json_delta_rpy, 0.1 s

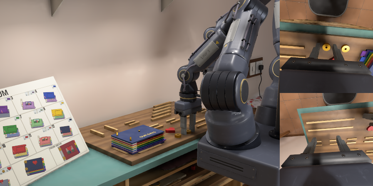R 398 -209 159, 0 0 -100, -1 100 0, 63. L 351 3 33, -1 0 -100, -1 100 0, 40. Base. Camera -524 1078 519, 71 -67 -24, -69 -73 -2

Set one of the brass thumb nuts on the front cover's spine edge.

{"left": {"grip": 0.00}}
